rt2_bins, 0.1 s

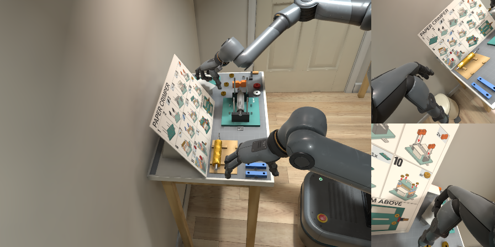R 736 -81 892, 4 -2 -100, 94 -34 4, 67, tips 17 -10 122, 23 31 83, 6 115 123, -12 31 71. L 478 426 997, 0 0 -100, -100 -1 0, 96, tips 17 13 122, 29 -106 123, 6 -107 125, -18 -107 121. Base. Camera 443 868 1609, 31 -65 -69, -94 -30 -14

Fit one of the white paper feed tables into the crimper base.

0 135 123 126 129 130 123 73 128 128 128 128 129 127 128 128 128 128 128 128 128 128 128 128 128 128 0 128 128 128 128 128 128 128 128 128 128 128 128 128 128 128
